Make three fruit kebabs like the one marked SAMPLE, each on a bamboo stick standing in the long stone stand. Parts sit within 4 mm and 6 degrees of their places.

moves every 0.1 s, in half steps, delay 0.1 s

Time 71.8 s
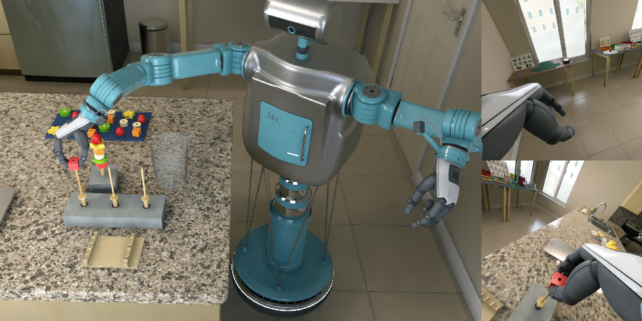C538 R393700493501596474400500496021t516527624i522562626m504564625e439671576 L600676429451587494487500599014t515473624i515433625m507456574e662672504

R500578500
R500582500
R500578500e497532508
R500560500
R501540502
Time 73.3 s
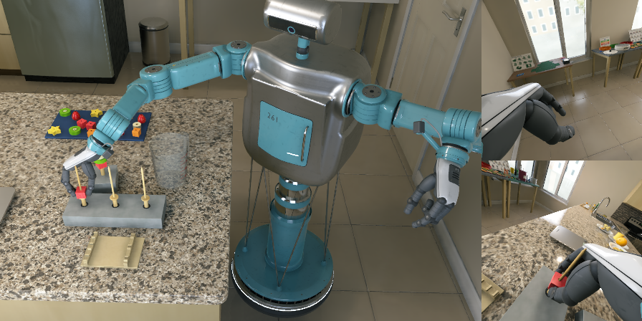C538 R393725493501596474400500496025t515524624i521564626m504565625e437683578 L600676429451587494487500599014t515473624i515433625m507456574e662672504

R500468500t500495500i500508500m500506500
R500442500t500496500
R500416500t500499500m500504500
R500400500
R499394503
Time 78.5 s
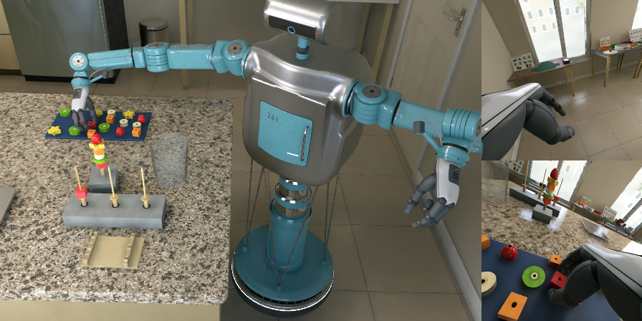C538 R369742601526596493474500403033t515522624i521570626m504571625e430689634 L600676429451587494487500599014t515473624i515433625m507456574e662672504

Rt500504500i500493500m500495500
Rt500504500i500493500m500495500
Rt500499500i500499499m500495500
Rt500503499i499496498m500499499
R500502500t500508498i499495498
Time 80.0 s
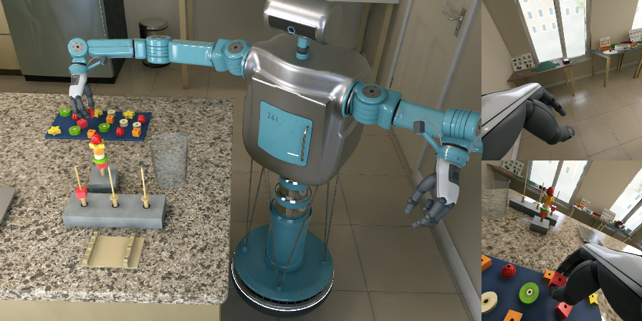C538 R371725598525596493475500403022t515527624i521562626m504564626e430683640 L600676429451587493487500599014t515473624i515433625m507456574e662672504

R544422436498494501500
R550432429497494499500
R551440422499494498500
R554448417499494498500
R555454416500492500500e493492477
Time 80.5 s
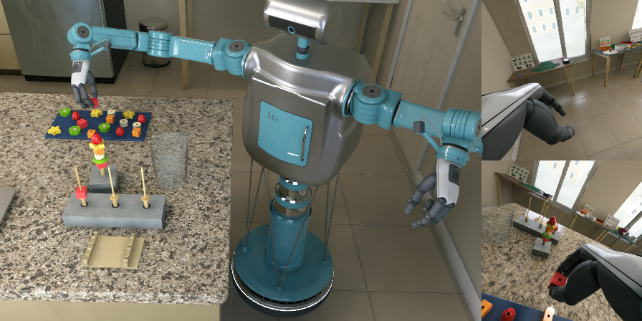C538 R382705581526597495479500402022t515527624i521562626m504564626e431679641 L600676429451587493487500599014t515473624i515433625m507456574e662672504

R557458415500492500500
R558462413497492499500
R558470411497492499500t502507499m500498499
R558474411500492500500
R560474410500494500500
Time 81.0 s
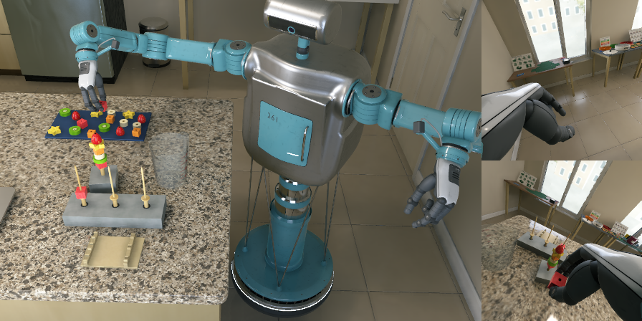C538 R397694558526596496486500401021t515527624i521562626m504564626e428678632 L600676429451587494487500599014t515473624i515433625m507456574e662672504

R561478410499494498500
R561482410497492499500e495492438
R561486408500492500500e500492434
R559488408500492500500e503490430
R561492408500492500500
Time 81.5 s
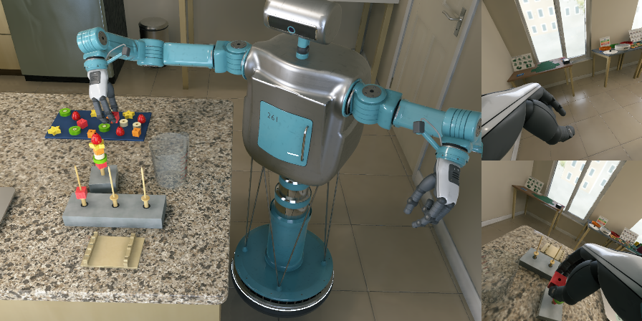C538 R413689534526596498493500400021t516527624i521563626m504564625e427677616 L600676429451587493487500599014t515473624i515433625m507456574e662672504

R561496408498492501500
R561500410498492501500
R561504410500494500500
R561508408500494500500
R557518414498494501500
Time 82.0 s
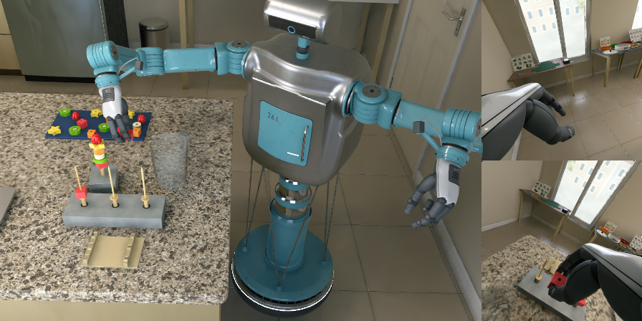C538 R428688510526596500500500400021t516527624i521563626m504564625e430675595 L600676429451587493487500599014t515473624i515433625m507456574e662672504

R549528427498494501500
R532530451
R515522477500498500500
R504512494
R502506499
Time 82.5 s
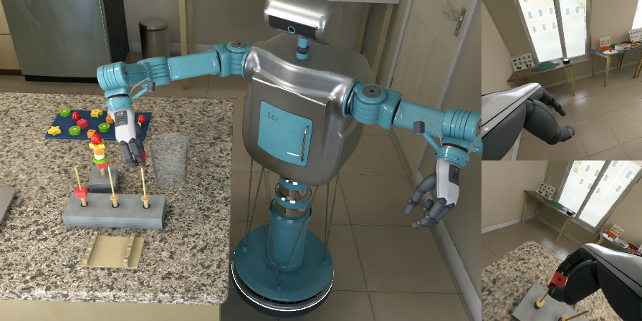C538 R439694494526597501504500400021t516527624i521563626m504564625e435677582 L600676429451587494487500599014t515473624i515433625m507456574e662672504

hold
Rt500507498
hold
hold
R499508496
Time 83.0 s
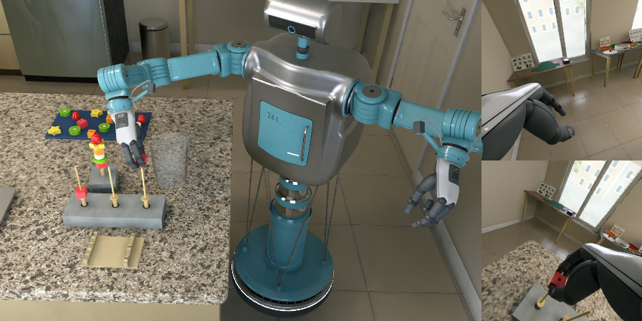C538 R439695494526597501504500400021t515527624i521563626m504564625e435677582 L600676429451587494487500599014t515473624i515433625m507456574e662672504

R498516494e499500503
R498518494
R497514499
R500508500
hold
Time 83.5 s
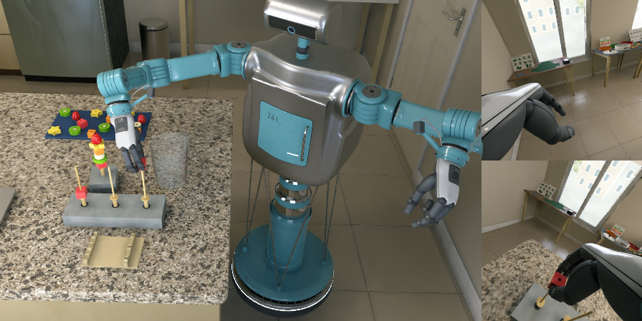C538 R439698493526596501504500400021t515527624i521562626m504564625e435678582 L600676429451587494487500599014t515473624i515433625m507456574e662672504

hold
R500526500
R500554500
R498574501
R500578500
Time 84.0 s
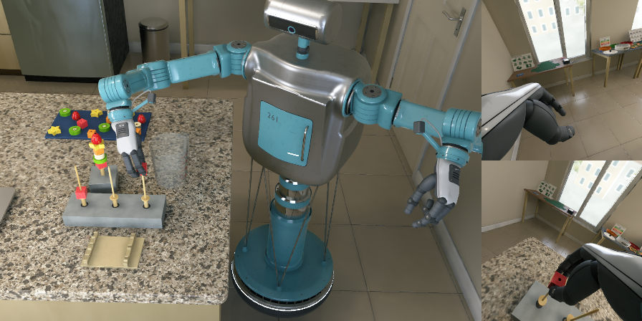C538 R439704493526597501504500400021t515527624i521562626m504564625e434681583 L600676429451587494487500599014t515473624i515433625m507456574e662672504

R500582500
R500578500
R500560500
R500538500
R500518500
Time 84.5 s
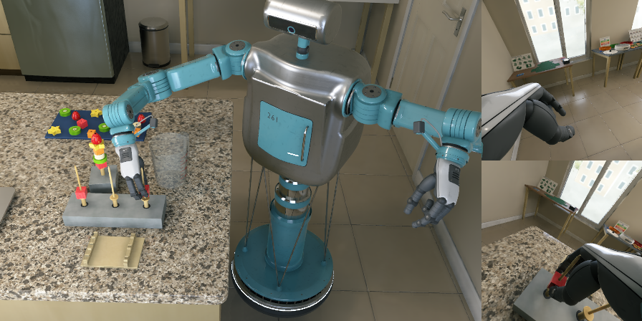C538 R439723493526596501504500400021t515527624i521562626m504564625e434691586 L600676429451587494487500599014t515473624i515433625m507456574e662672504

hold
hold
hold
Rt500503499i500498499m500499499
Rt500499500i500499500m500499500
R500498500i500501500m500501500
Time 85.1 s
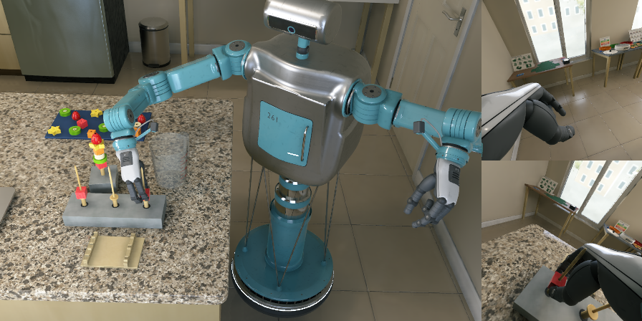C538 R439725493526597501504500400022t515526624i521563625m504564625e435692586 L600676429451587494487500599014t515473624i515433625m507456574e662672504

Rt500499500i500502500m500502500
R500498500t500498500i500503500m500503500
R500492500t500497500i500503500m500503500
R500468500t500492500i500511500m500509500
R500440500t500488500i500514500m500513500
R500412500t500492500e497452493
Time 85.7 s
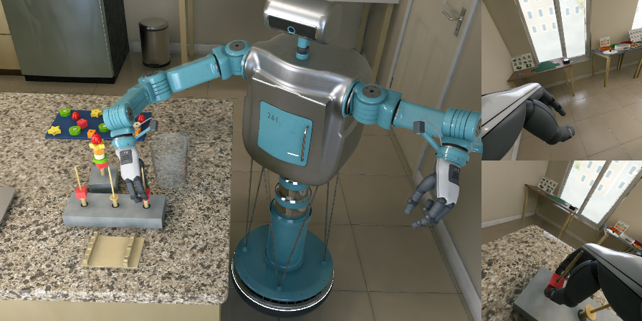C538 R439723493526596501504500400031t515522624i521568626m504569625e434691586 L600676429451587494487500599014t515473624i515433625m507456574e662672504

R500396500
R499388503
R497390508500504500500
R482400526500514500500
R469416547500524500500
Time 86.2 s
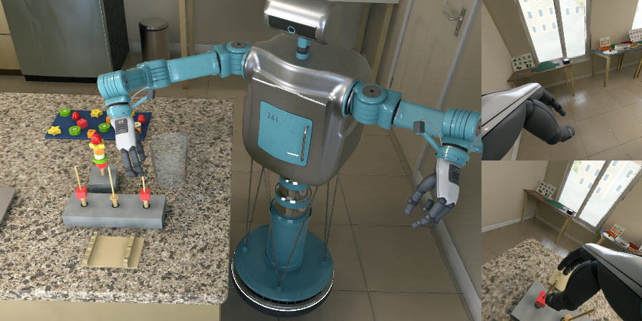C538 R438696494526597501503500400051t515514624i521580626m504580625e435678583 L600676429451587494487500599014t515473624i515433625m507456574e662672504

R457442562500532500500
R453466566500536500500e474490572
R451486568500538500500e475498580
R453498568500538500500e479500579
R453506568500538500500
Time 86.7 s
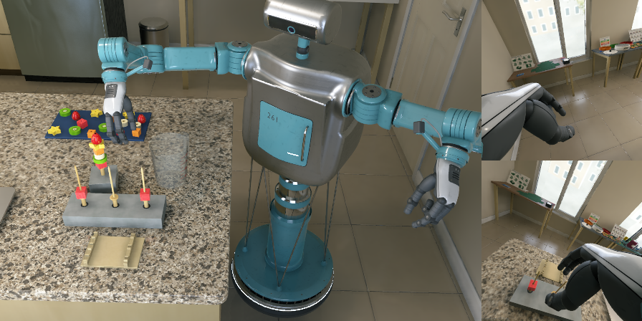C538 R428683509525597493475499403051t515514624i521580626m504580625e429672598 L600676429451587494487500599014t515473624i515433625m507456574e662672504

R453510568499538498500
R451514568500536500500
R451518568502536499500
R453522568502538499500
R453524568500538500500
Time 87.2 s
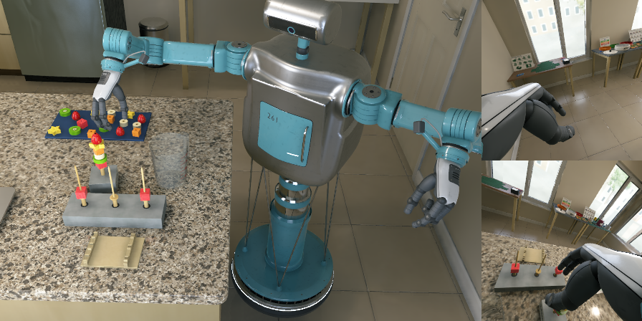C538 R415685526521596485444499417051t515514624i521580626m504580625e427674617 L600676429451587494487500599014t515473624i515433625m507456574e662672504

R453526568500536500500
R453528568500536500500
R453530568500538500500
R453532568502538499500
R453534568502538499500
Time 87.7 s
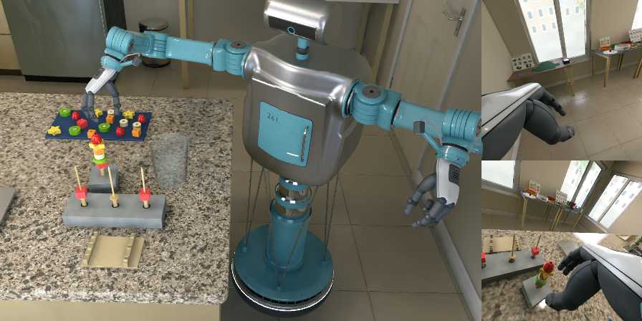C538 R403692544515596478419499441051t515514624i521580626m504580625e429677635 L600676429451587494487500599014t515473624i515433625m507456574e662672504

R453536568500538500500
R453536568500538500500
R455536567500536500500
R455538567502536499500
R453540568502538499500
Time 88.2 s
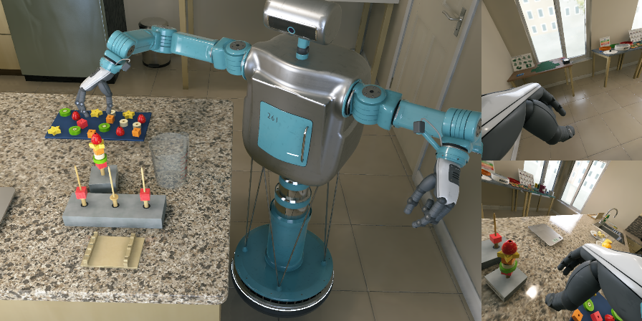C538 R391702562507596474404500472051t515514624i521580626m504580625e433677648 L600676429451587494487500599014t515473624i515433625m507456574e662672504

R453542566501538502500
R453542566501538502500
R453544568500538500500
R453546568500538500500
R453548568500538500500
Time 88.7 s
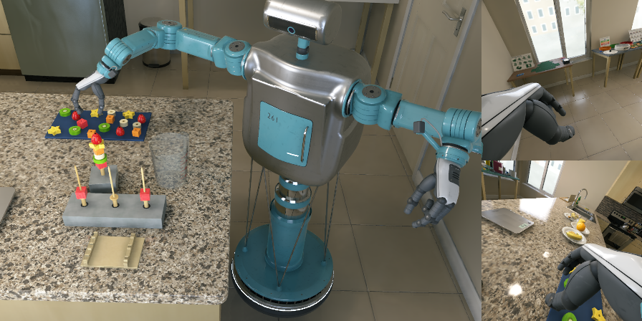C538 R378713579498596474400500506051t515514624i521580626m504580625e438676656 L600676429451587494487500599014t515473624i515433625m507456574e662672504

R454548565500538500500
R454550565500538500500
R454552565503536501500
R459552559503532501500
R467548547500528500500
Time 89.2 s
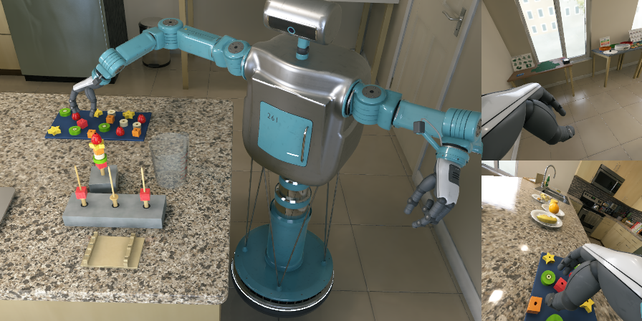C538 R366726597490596476408500539051t515514624i521580626m504580625e439676658 L600676429451587494487500599014t515473624i515433625m507456574e662672504

R480532527500518500500
R492518512
hold
hold
hold
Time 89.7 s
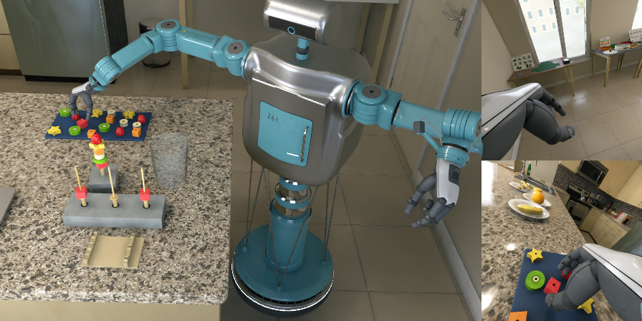C538 R361733604486597478414500551051t515514624i521580626m504580625e438677656 L600676429451587494487500599014t515473624i515433625m507456574e662672504

R498512501t500506500i500495500m500495500
R496524501500502500500
R498536501i500494500m500495500
R497538499t500504500i500494500m500495500
R500530500t500503500i500494500m500495500
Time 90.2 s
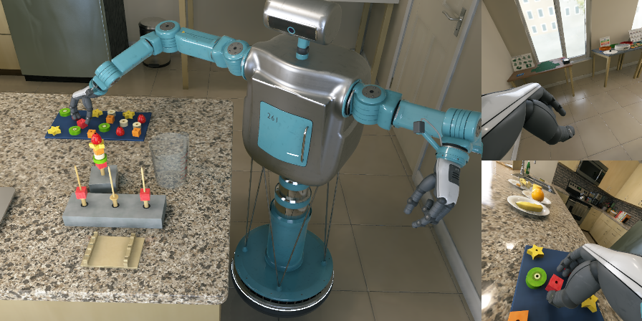C538 R361739604486597478414500552040t515519624i521574626m504575625e438678656 L600676429451587494487500599014t515473624i515433625m507456574e662672504

R500520500t500503500i500494500m500495500
Rt500504500i500493500m500495500
R500504500t500504500i500493500m500495500
Rt500504500i500493499m500495500
Rt500504500i500493499m500495500
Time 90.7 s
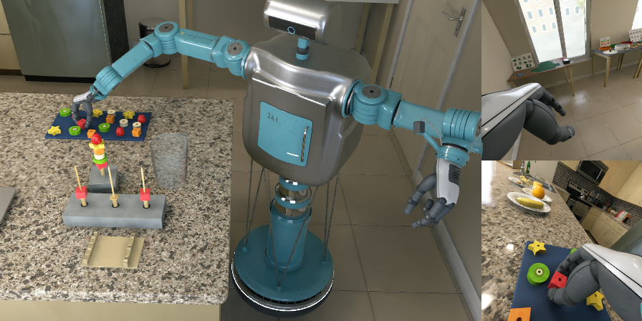C538 R361742604486597478414500552026t515524624i521564626m504567625e437679655 L600676429451587494487500599014t515473624i515433625m507456574e662672504

Rt500499500i500498500m500495500
Rm500495500
Rt500503499i499498499m500501500
Rt500509499i499496499m500501500
Rt500510499i500495499
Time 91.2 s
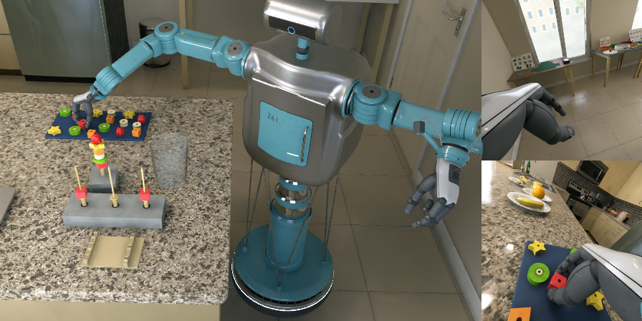C538 R361742604486597478414500552023t515524624i521561625m504563625e437679655 L600676429451587494487500599014t515473624i515433625m507456574e662672504

R500488500m500499500
R500464500
R500436496t501506499i499494498m500497499
R506412487497498499500
R513404473500496500500
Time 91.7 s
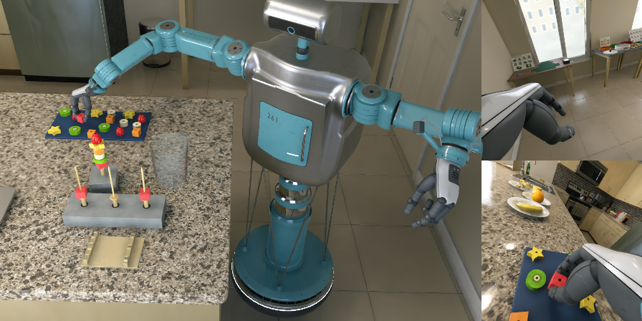C538 R361733603486597478414500552021t515526625i521561626m504563625e438678656 L600676429451587494487500599014t515473624i515433625m507456574e662672504

R521404460500494500500
R528412446500492500500
R534422433500490500500
R537432425500488500500e478502461
R540440420500486500500e476498454
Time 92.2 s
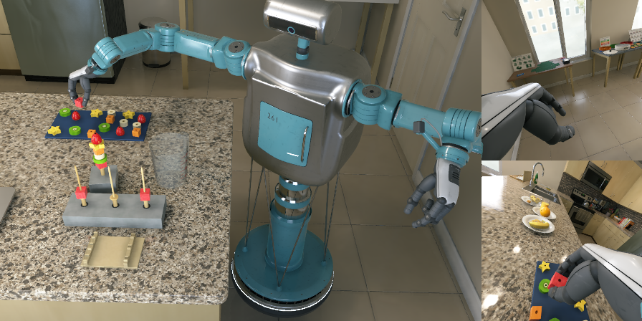C538 R368710590488596477411500546021t515526625i521561626m504563625e436677652 L600676429451587493487500599014t515473624i515433625m507456574e662672504

R541446418500488500500e477498447
R544454414500488500500e477498440
R547460411499486498500
R547464411499486498500
R546468409500486500500
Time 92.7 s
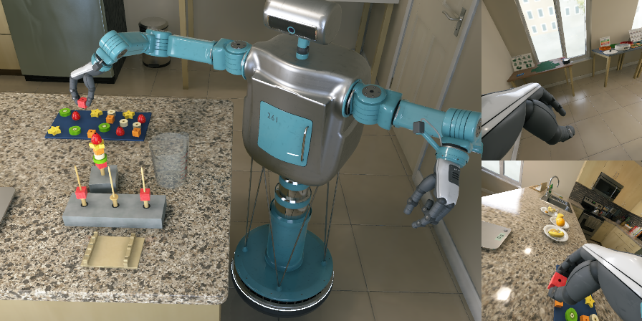C538 R379697568491596475406500534021t515526625i521561626m504563625e430677638 L600676429451587494487500599014t515473624i515433625m507456574e662672504

R547472406500486500500
R549476406500486500500
R549478406500486500500
R549482406500484500500e500486423
R549486406500484500500
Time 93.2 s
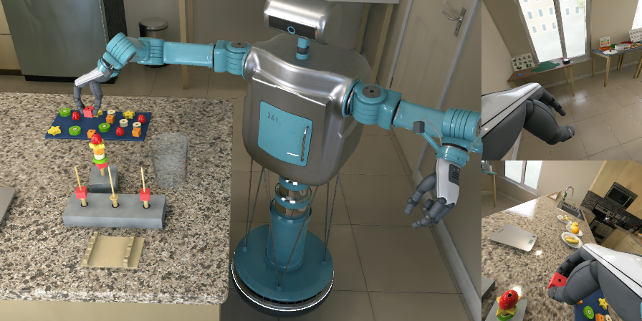C538 R392690543494597475403500522021t515526625i521561626m504563625e427676618 L600676429451587493487500599014t515473624i515433625m507456574e662672504

R549488406500486500500
R548490404498486501500
R548494404498484501500
R549500406500484500500
R551506405500486500500e527488425
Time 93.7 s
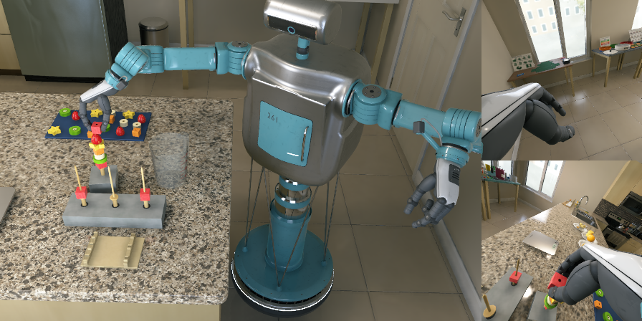C538 R404688518498597474400500509021t515526625i521561626m504563625e429673597 L600676429451587493487500599014t515473624i515433625m507456574e662672504

R550510403500486500500
R545516412498486501500
R537528425498488501500
R525530449498492501500
R514522475
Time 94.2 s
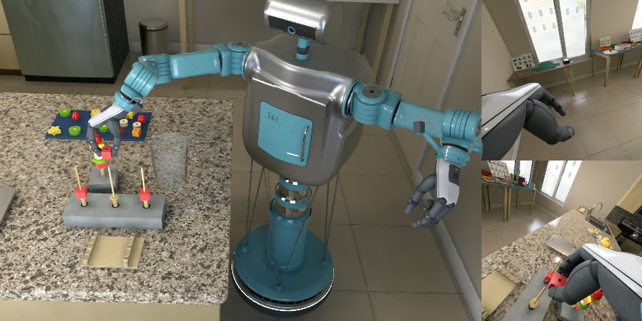C538 R416693496501597474400500497021t515526625i521561626m504563625e437672579 L600676429451587494487500599014t515473624i515433625m507456574e662672504

R503512492
hold
R500502500
hold
hold
hold
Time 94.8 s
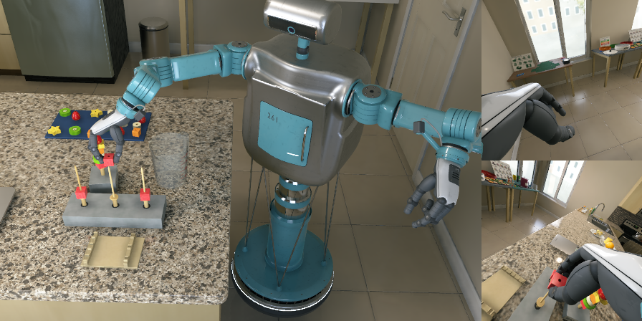C538 R417695494501596473400500496021t515526625i521561626m504563625e438674577 L600676429451587494487500599014t515473624i515433625m507456574e662672504

R496508500502498499500
R493516498t500507498i500496498m500499499
R493520498
R497516499
hold
hold
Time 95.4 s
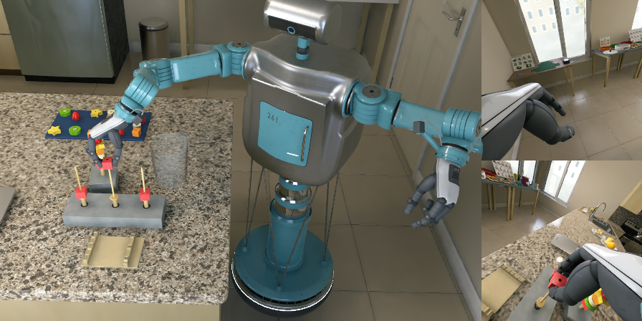C538 R416698494501597474400500495021t515526624i521561625m504563625e438675577 L600676429451587494487500599014t515473624i515433625m507456574e662672504

R500500500
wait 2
R500526500
R500552500
R500572500
R498580501e495534510
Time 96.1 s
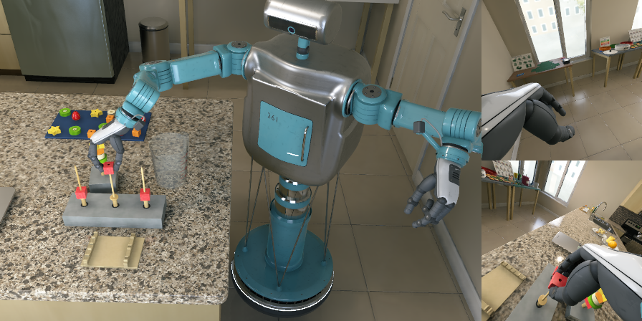C538 R416704493501597474400500495021t515526624i521562625m504563625e437678578 L600676429451587494487500599014t515473624i515433625m507456574e662672504

R500582500e496534512
R500578500e499534509
R500560500
R500538500
R500518500
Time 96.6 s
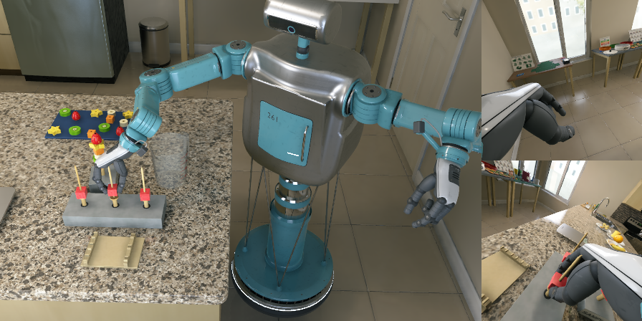C538 R416723493501597474400500495021t515526624i521562625m504564625e437687580 L600676429451587494487500599014t515473624i515433625m507456574e662672504

hold
hold
hold
Rt500503500i500498500m500499500
R500498500t500501500i500499500m500499500
Rt500499500i500501500m500501500
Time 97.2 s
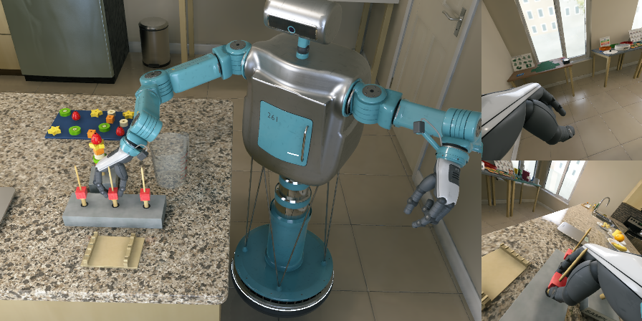C538 R416726494501597474400500495022t515526624i521562625m504564625e437688580 L600676429451587494487500599014t515473624i515433625m507456574e662672504

R500498500t500499500i500502500m500502500
R500496500t500498500i500503500m500503500
R500492500t500497500i500503500m500503500
R500468500t500492500i500511500m500509500
R500440500t501488500i500516500m500514500
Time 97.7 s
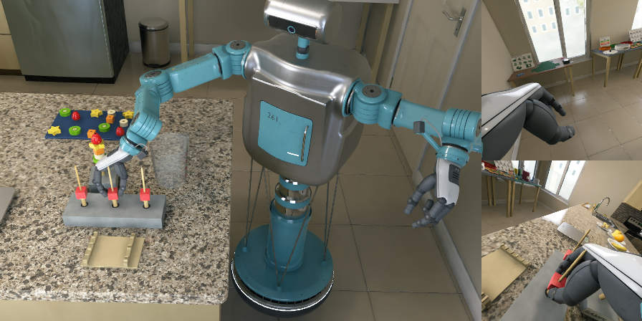C538 R416725493501597474400500495028t514523625i521565625m504566625e437688580 L600676429451587494487500599014t515473624i515433625m507456574e662672504

R500412500t501484500i500519500m500518500
R501398502i500514500m500514500
R498392505t500494500e502440493
R491396514502498499500t500498500
R474414542502492499500
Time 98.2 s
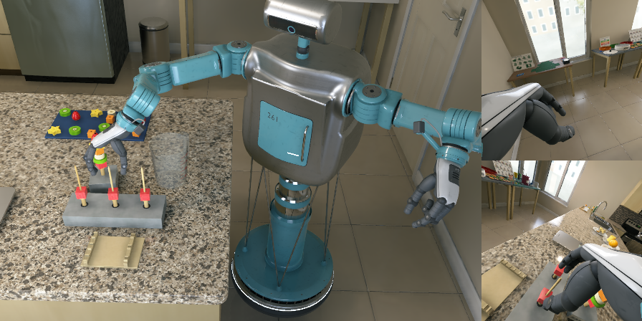C538 R416703494501597474400500495065t515507625i521586626m504586625e437677578 L600676429451587494487500599014t515473624i515433625m507456574e662672504

R458436568502486499500
R446460588502482499500
R444476593503480501500
R443490595503480501500
R443498595503480501500e476506599
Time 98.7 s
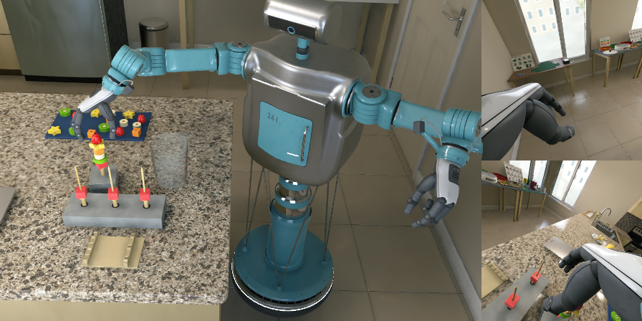C538 R405687512504597476401500483066t515506625i521587626m504587625e430672594 L600676429451587494487500599014t515473624i515433625m507456574e662672504

R441504596504480500500
R441510596504480500500
R443516595502480499500
R443520595502480499500
R442522593503480501500
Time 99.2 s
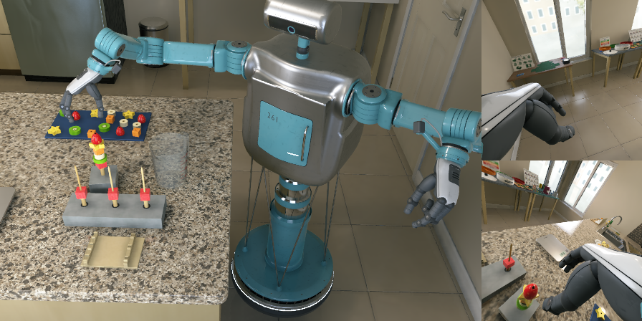C538 R391689537508598480406500465066t515506625i521587626m504587625e427675619 L600676429451587494487500599014t515473624i515433625m507456574e662672504

R444526593503480501500
R446532592503480501500
R446536592503480501500
R445540590503482501500
R446544588503482503500
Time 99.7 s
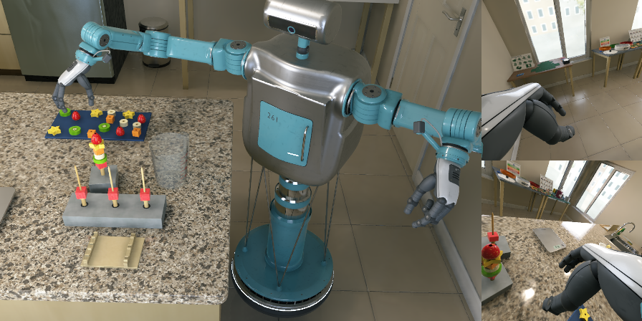C538 R376696561511598483414501448066t515506625i521587626m504587625e430677638 L600676429451587494487500599014t515473624i515433625m507456574e662672504

R449550584503482503500
R450556582503482501500
R453564578503482501500
R455572573503484503500
R462584562503486503500
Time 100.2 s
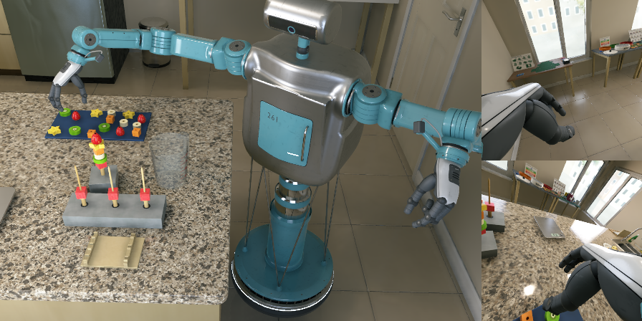C538 R363710584512598487424501435066t515506625i521587626m504587625e433678646 L600676429451587494487500599014t515473624i515433625m507456574e662672504

R469590553503490501500
R479584534501494502500
R488568520501496502500
R497542508
R499520503
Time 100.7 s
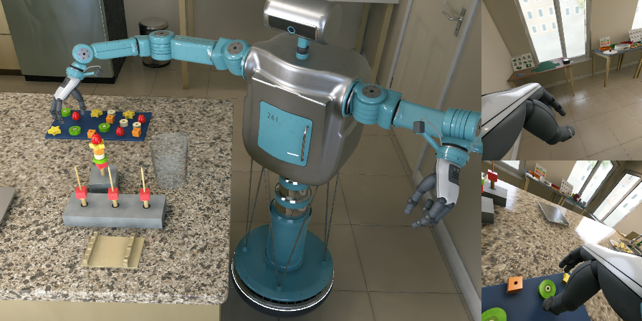C538 R356731596511599489429500429066t515506625i521587626m504587625e432682645 L600676429451587494487500599014t515473624i515433625m507456574e662672504

hold
R499502498
hold
hold
hold
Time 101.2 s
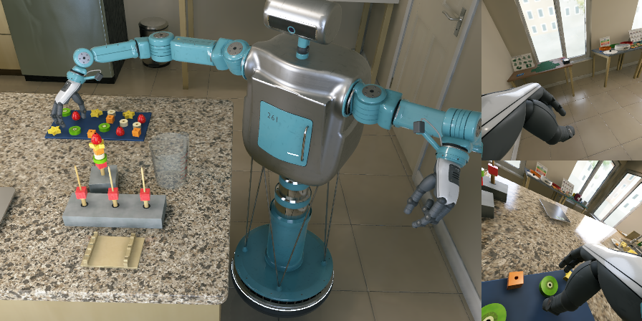C538 R356734596511599490430500429066t515506625i521587626m504587625e432683645 L600676429451587494487500599014t515473624i515433625m507456574e662672504

R502512495t500504500i500496500m500495500
R503524492497500499500
R502534493t500504500i500496500m500495500
R499536496t500504500i500496500m500495500e497504493
R499530498t500504500i500495500m500495500
R500518500i500495500m500495500
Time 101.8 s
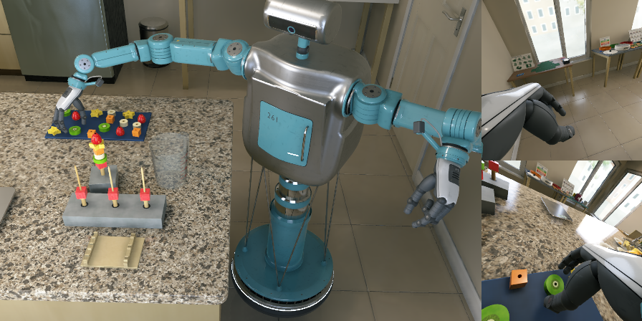C538 R356740594512599488430500429057t515510625i521583626m504582625e432685644 L600676429451587494487500599014t515473624i515433625m507456574e662672504

Rt500504500i500495500m500495500
Rt500504500i500495500m500495500
R500500500t500504500i500494500m500495500
Rt500504500i500494500m500495500
Rt500505500i500494500m500495500
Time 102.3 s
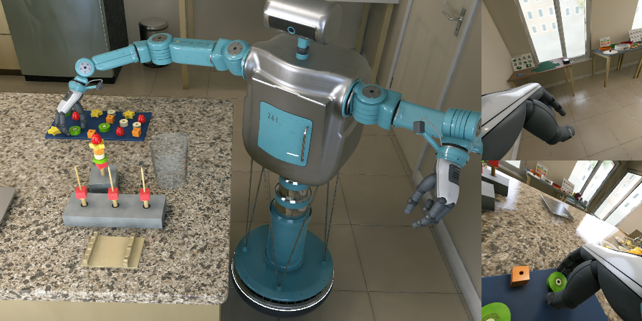C538 R356742594512599488430500429043t515516625i521575626m504574625e432685644 L600676429451587494487500599014t515473624i515433625m507456574e662672504

Rt500505500i500494500m500495500
Rt500505500i500494500m500495500
Rt500500499i500499500m500498500
Rt500505499i500497499
R500486500t500509498i500496498
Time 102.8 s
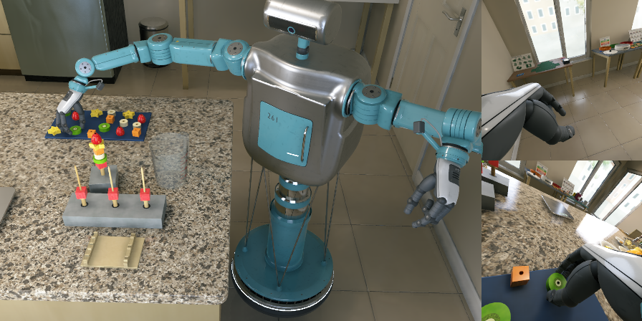C538 R356742594512599488430500429034t515519625i521568626m504568626e432685643 L600676429451587494487500599014t515473624i515433625m507456574e662672504

R500462500m500499499
R503432497i500495499m500498499
R508410486500498500500
R517400472
R525402458500496500500
